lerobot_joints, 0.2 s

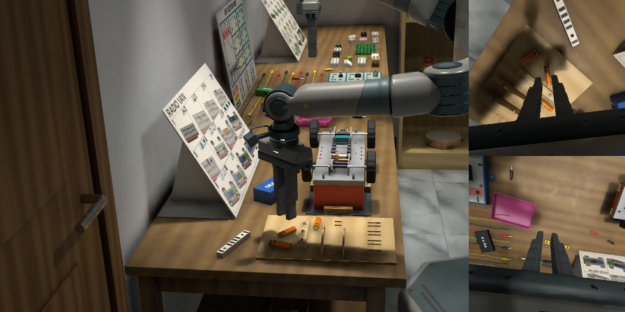R joints 117 60 -97 119 110 -98 80, 488 -324 268, 0 0 -100, 35 94 0, 16. L joints 90 37 -95 64 92 -85 -125, 749 352 69, 0 0 -100, 47 -88 0, 20. Torso joints 607. Base. Camera 1076 1739 760, -14 -92 -36, -98 18 -6
{"right_j1.pos": 117.2, "right_j2.pos": 59.8, "right_j3.pos": -96.8, "right_j4.pos": 118.6, "right_j5.pos": 110.0, "right_j6.pos": -98.2, "right_j7.pos": 80.1, "right_grip.pos": 12, "left_j1.pos": 89.7, "left_j2.pos": 37.5, "left_j3.pos": -94.9, "left_j4.pos": 64.4, "left_j5.pos": 91.7, "left_j6.pos": -85.0, "left_j7.pos": -124.8, "left_grip.pos": 15, "t1.pos": 606.6, "forward.pos": 0.0, "left.pos": 0.0, "turn_left.pos": 0.0}

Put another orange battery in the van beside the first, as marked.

{"right_j1.pos": 117.2, "right_j2.pos": 59.8, "right_j3.pos": -96.8, "right_j4.pos": 118.6, "right_j5.pos": 110.0, "right_j6.pos": -98.2, "right_j7.pos": 80.1, "right_grip.pos": 12, "left_j1.pos": 87.2, "left_j2.pos": 37.0, "left_j3.pos": -94.7, "left_j4.pos": 63.4, "left_j5.pos": 91.0, "left_j6.pos": -82.7, "left_j7.pos": -125.3, "left_grip.pos": 18, "t1.pos": 606.6, "forward.pos": -0.1, "left.pos": 0.1, "turn_left.pos": 0.0}
